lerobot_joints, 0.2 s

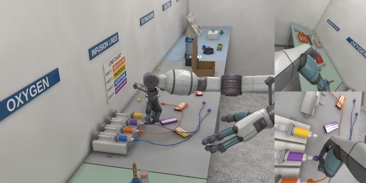R joints 104 30 -56 47 -110 105 -48, 942 -329 77, 21 61 -76, -48 -62 -63, 0, tips 21 47 134, 28 65 135, 9 55 80. L joints 84 64 -27 143 43 -98 143, 637 268 381, 75 -49 -44, -46 -87 18, 119, tips 21 13 152, 30 -130 154, 6 -130 154. Torso joints 410. Base. Camera 734 1191 907, 16 -91 -38, -99 -14 -7
{"right_j1.pos": 104.1, "right_j2.pos": 30.3, "right_j3.pos": -55.6, "right_j4.pos": 46.7, "right_j5.pos": -110.0, "right_j6.pos": 104.6, "right_j7.pos": -48.0, "right_grip.pos": 0, "right_thumb_x.pos": 20.7, "right_thumb_y.pos": 46.8, "right_thumb_z.pos": 133.5, "right_index_x.pos": 28.1, "right_index_y.pos": 65.0, "right_index_z.pos": 135.5, "right_middle_x.pos": 8.7, "right_middle_y.pos": 55.5, "right_middle_z.pos": 80.4, "left_j1.pos": 83.5, "left_j2.pos": 64.4, "left_j3.pos": -27.2, "left_j4.pos": 143.5, "left_j5.pos": 43.0, "left_j6.pos": -97.7, "left_j7.pos": 143.3, "left_grip.pos": 100, "left_thumb_x.pos": 21.4, "left_thumb_y.pos": 13.5, "left_thumb_z.pos": 151.9, "left_index_x.pos": 29.9, "left_index_y.pos": -129.6, "left_index_z.pos": 153.6, "left_middle_x.pos": 5.8, "left_middle_y.pos": -130.1, "left_middle_z.pos": 154.5, "t1.pos": 409.7, "forward.pos": 0.0, "left.pos": 0.0, "turn_left.pos": 0.0}

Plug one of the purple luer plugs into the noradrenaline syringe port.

{"right_j1.pos": 104.1, "right_j2.pos": 29.9, "right_j3.pos": -54.9, "right_j4.pos": 44.5, "right_j5.pos": -109.5, "right_j6.pos": 102.7, "right_j7.pos": -50.3, "right_grip.pos": 0, "right_thumb_x.pos": 24.8, "right_thumb_y.pos": 52.8, "right_thumb_z.pos": 130.7, "right_index_x.pos": 29.1, "right_index_y.pos": 59.0, "right_index_z.pos": 132.6, "right_middle_x.pos": 8.7, "right_middle_y.pos": 55.9, "right_middle_z.pos": 79.1, "left_j1.pos": 83.6, "left_j2.pos": 64.2, "left_j3.pos": -27.4, "left_j4.pos": 143.3, "left_j5.pos": 42.8, "left_j6.pos": -97.8, "left_j7.pos": 143.1, "left_grip.pos": 100, "left_thumb_x.pos": 21.3, "left_thumb_y.pos": 13.5, "left_thumb_z.pos": 151.9, "left_index_x.pos": 29.9, "left_index_y.pos": -129.5, "left_index_z.pos": 153.6, "left_middle_x.pos": 5.8, "left_middle_y.pos": -130.1, "left_middle_z.pos": 154.5, "t1.pos": 409.8, "forward.pos": 0.1, "left.pos": 0.0, "turn_left.pos": 0.0}
